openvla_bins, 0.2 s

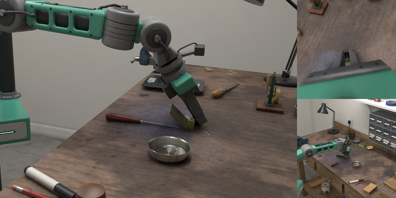R 135 48 897, 47 76 45, 27 36 -89, 20. Camera 338, 6 -95 -31

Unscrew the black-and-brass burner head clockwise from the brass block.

128 129 127 141 129 133 0
